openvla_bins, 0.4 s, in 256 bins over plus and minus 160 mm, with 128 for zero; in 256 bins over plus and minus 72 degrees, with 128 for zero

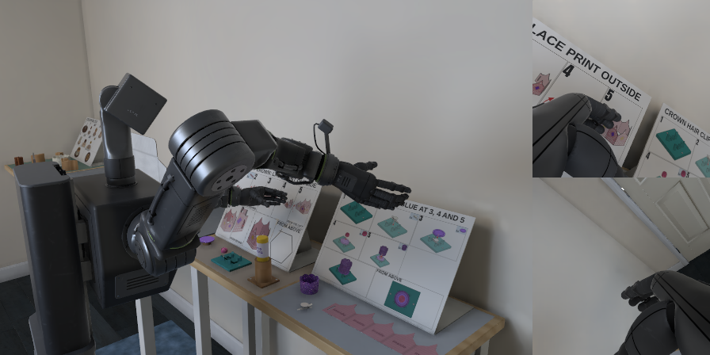R 246 1 931, 84 -3 55, 47 56 -68, 81, tips 13 -10 103, 18 89 104, 3 90 105, -11 90 102, -24 88 86. L 30 70 1447, 82 30 -48, -56 27 -78, 81, tips 13 10 103, 18 -89 104, 3 -89 105, -11 -90 102, -24 -88 86. Base. Camera 662, -2 -97 -26

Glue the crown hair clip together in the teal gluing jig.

127 127 128 128 128 128 255 128 128 128 128 128 128 128 128 128 128 128 128 128 128 128 127 128 128 128 128 128 255 128 128 128 128 128 128 128 128 128 128 128 128 128 128 128 131 117 128
